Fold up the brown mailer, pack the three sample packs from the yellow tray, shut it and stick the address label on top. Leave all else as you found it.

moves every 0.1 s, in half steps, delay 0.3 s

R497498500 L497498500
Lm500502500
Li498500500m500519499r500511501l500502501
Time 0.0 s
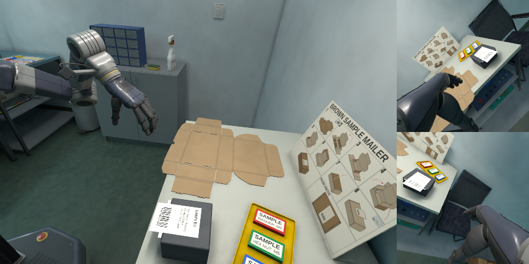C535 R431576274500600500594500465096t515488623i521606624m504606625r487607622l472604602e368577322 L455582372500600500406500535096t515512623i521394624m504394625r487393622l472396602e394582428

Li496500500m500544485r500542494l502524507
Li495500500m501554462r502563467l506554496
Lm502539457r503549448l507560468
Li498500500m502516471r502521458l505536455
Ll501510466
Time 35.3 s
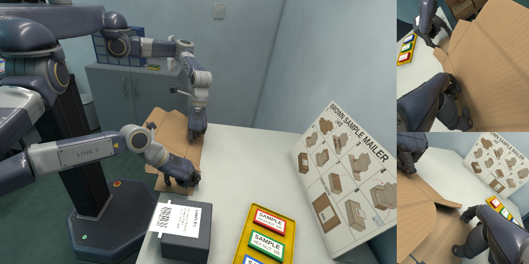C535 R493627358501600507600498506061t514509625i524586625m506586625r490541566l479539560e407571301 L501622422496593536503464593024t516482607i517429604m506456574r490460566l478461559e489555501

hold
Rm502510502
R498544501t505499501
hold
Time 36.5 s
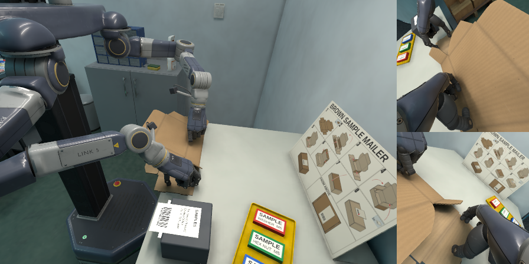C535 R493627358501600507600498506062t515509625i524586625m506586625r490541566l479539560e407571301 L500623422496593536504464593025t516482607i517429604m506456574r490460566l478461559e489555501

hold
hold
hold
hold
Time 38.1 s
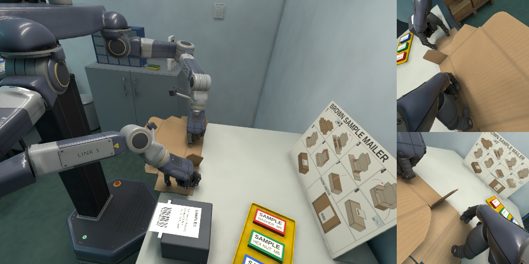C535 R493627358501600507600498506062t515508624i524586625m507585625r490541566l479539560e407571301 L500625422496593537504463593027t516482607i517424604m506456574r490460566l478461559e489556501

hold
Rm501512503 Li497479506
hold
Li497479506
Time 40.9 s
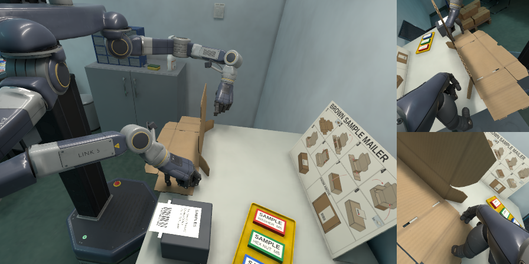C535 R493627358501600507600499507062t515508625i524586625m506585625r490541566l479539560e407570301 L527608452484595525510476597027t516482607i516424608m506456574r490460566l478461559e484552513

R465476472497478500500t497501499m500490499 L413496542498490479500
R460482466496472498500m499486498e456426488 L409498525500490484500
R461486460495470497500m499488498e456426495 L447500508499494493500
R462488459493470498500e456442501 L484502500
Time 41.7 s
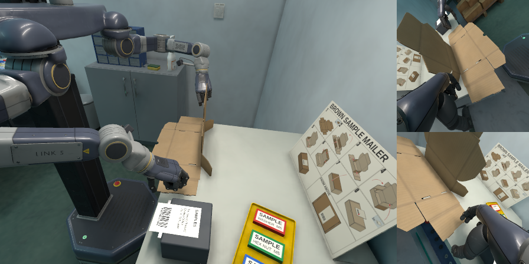C535 R482620347500600502594499534063t515508624i524586625m506586625r490541566l479539560e392551298 L510607471509597521496479598027t516482607i516424608m506456574r490460566l478461559e455554541

hold
hold
hold
hold
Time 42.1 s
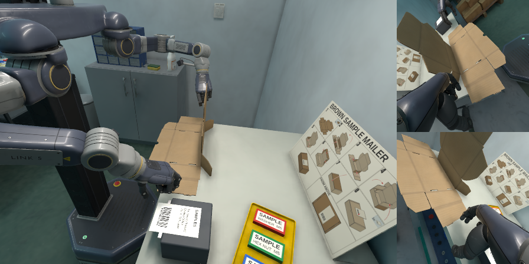C535 R478618343500600501589499545062t515508624i524586625m506586625r490541566l479539560e387546299 L510607471509597521496479598027t516482607i516424608m506456574r490460566l478461559e456554541

L497502503
R497502500 L495502504
hold
hold
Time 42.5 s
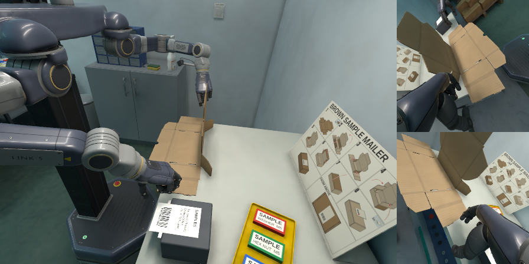C535 R478618343500600501589500545062t515508624i524586625m506586625r490541566l479539560e387546299 L511607471508597521496479598027t516482607i516424608m506456574r490460566l478461559e456554541

Rt504503501i497503500m498497500r500496499l501498498
Rt517517500i496503501m497487500r500497493l500499495
Rt515525500i499519497m497489502
Rt510538491i501519496m500482495
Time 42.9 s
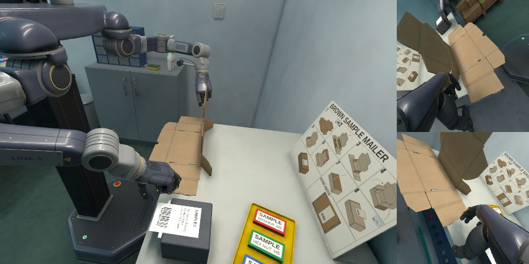C535 R478619343500600501589500545062t515508624i524586625m506586625r490540566l479539560e387546299 L510607471508597521496479598027t516482607i516424608m506456574r490460566l478461559e455554541

Rt503541482i503519495m501482494
Rt501539476i503518493m501483493
Rt500532472i502518491m501484491
Rt500521479i501517491m501485491
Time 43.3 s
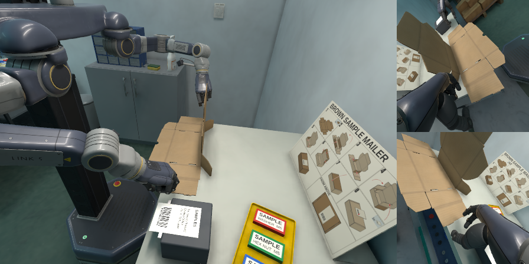C535 R478619343500600501589500545029t531542620i522605623m504567623r490538559l479538555e387546299 L510607471508597521496479598027t516482607i516424608m506456574r490460566l478461559e455554541

Ri501515489m500486489
Ri501511491m500487488
Rm499489487
Ri501506494m501490487
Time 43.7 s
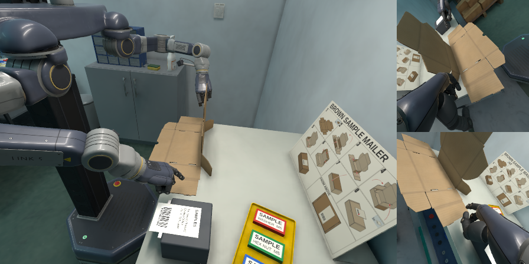C535 R478619343500600501589500545000t532581590i525629612m506546612r490537559l479538555e387546299 L510607471508597521496479598027t516482607i516424608m506456574r490460566l478461559e455554541

Ri501506494m500491487
Ri501506494m501494488 Lt501502504i500497506m500500504
Ri501506494m500498491 Lt502509512i501487514m499497521
Ri501506493m500500493 Lt501519516i503478516m498475542
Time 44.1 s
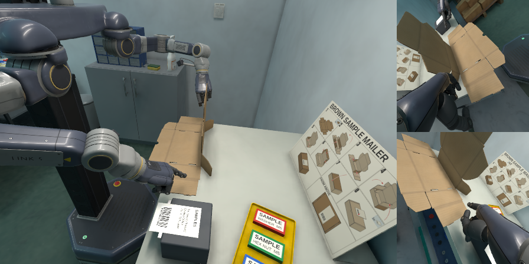C535 R478619343500600501589500545000t532583588i526634607m505531595r490538559l479538555e387546299 L510607471508597521496479598027t516482607i516424608m506456574r490460566l478461559e455554541

Ri500506493m500501494 Lt498525511i504479509m500451542
Ri500505493m500502494 Lt498519504i506487502m501444526
Rm500502495 Lt498509500i505494499m502465507
Ri501504495m500502495 Lt499503499m501483500
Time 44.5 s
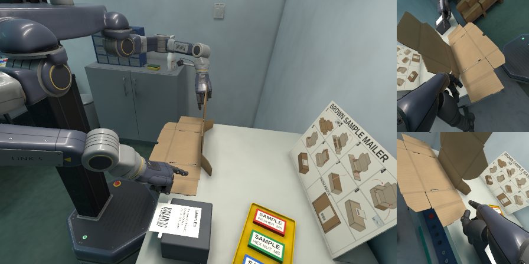C535 R478619343500600501589500545000t532583588i527640601m505528583r490538559l479538555e387546299 L510607471508597521496479598059t518497622i518403625m504443610r490460566l478461559e455554541

Rm500503495
Rm500503496 B499500500
Ri500501499m500503496 Lt500501500 B491499502
Rm500503496 B477496505
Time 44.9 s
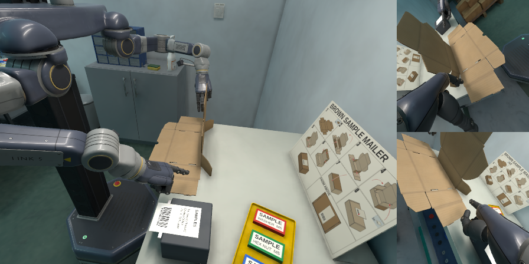C535 R478619343500600501589500545000t532583588i527644597m505530576r490538559l479538555e387546299 L510607471508597521496479598096t515511623i523398625m506396625r490460566l478461559e455554541

Rm500503496 B462494507
Rm500503496 B451493509
Rm500504496 B447492510
Rm500504496 B451492509
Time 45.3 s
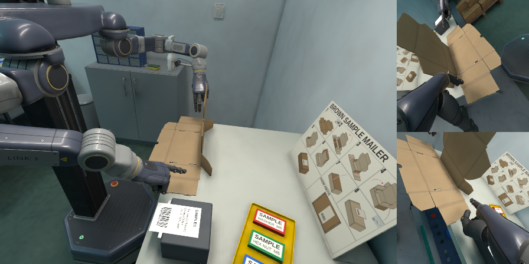C535 R473619344499600501589500546000t532583588i527645595m505535570r490538559l479538555e383546299 L505608472508597521495479598096t515513623i523398626m506394625r490460566l478461559e450554542

B461494507
R510504499 B475497505
B490499503
hold
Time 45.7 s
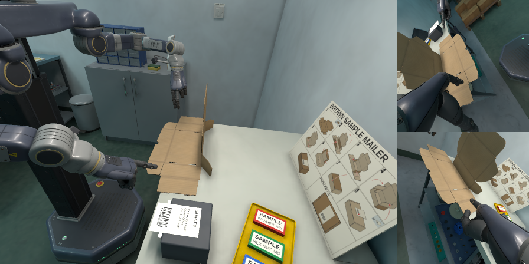C535 R451618346501600501588499548000t532583588i527645595m505540564r490538559l479538555e364546299 L479606475508597521493479598096t515512623i523398626m506394625r490460566l478461559e424554543

hold
hold
hold
R491500502502498499500 L496496495t500499500i501498499m500501500
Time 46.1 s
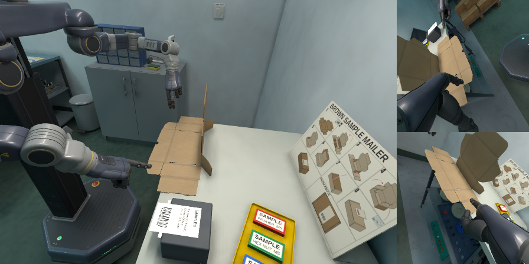C535 R449619346500600501587500549000t532583588i527645595m505540564r490538559l479538555e359547298 L475607476508597521492479598096t515512623i523398626m506394625r490460566l478461559e417554544

R483514517503486495500 L509496471502502499500t500491501i501507499m500510500
R473530533505474490500 L526496444502504499500t500488501i500509499m500513500
R468536540507470489500 L531496432502504496500t500485501i500508499m500512500
R468536540508472491500 L530494430502504496500t500487500i500510500m500512500e562490455
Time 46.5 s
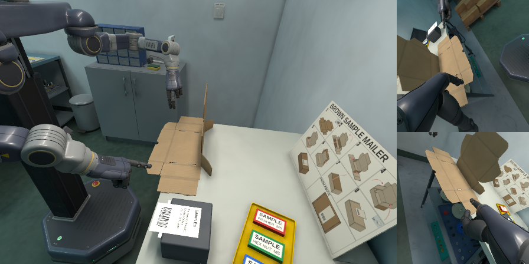C535 R448619347501600501586499551000t532583588i527645595m505540564r490538559l479538555e359547299 L476607475508597521492479597096t515511623i524400626m506395625r490460566l478461559e417554543

R471534543508476491500 L527494430502504496500t500487500i500513500m500512500e561486451
R478534545506480492500 L528494431502504496500t500487500i500512500m500512500e558488448
R488534547505484493500 L528496434502504496500t500488500i500512500m500512500e553492448
R497534549503488495500 L527498435502504499500t500496500i500502500m500502500e548494446
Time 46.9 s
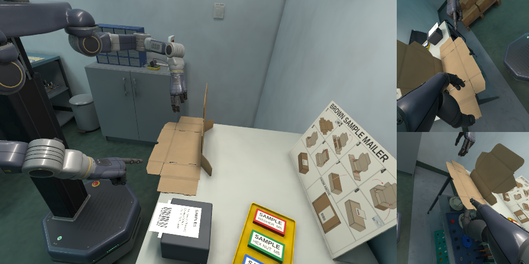C535 R442627356507599507573490568000t532583588i527645595m505540564r490538559l479538555e353557301 L483606460510597523495478597065t515493624i524413626m506412625r490460566l478461559e430553535

R503534553505494496500 L526502438502504499500t501482497i499509499m500508498r500500498l501500498e544498444
R507532554505500496500 L525506442t500498500i500503500m500504500r500500501l500501500e538498446
R508530556503500497500 L521510448500502497500t500494499i500505499m500505499r499500500
R508530556503500497500 L518514453502504496500t499506501i501499500m500500501r500500501l500500501
